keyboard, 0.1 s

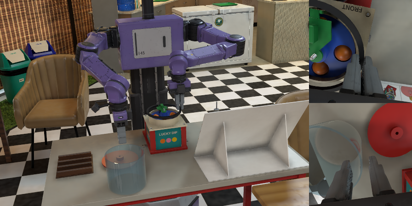R -158 612 1225, 0 100 0, -19 0 98, 30. L 81 593 1480, 0 100 1, 98 0 19, 8. Base. Camera 770, -2 36 93, 100 5 0

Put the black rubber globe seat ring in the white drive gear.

L> a1 f2 x8
